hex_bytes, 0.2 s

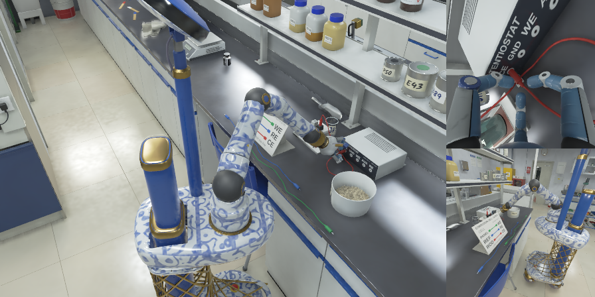R 482 1154 1385, 64 69 34, -59 72 -35, 26, tips 0 -20 132, 18 10 132, -19 11 133. Base. Camera 2022, -3 62 78, 100 5 0

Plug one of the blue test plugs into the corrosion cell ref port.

800800800800800800D5B80080D8008027F17FE8147EF804800800800
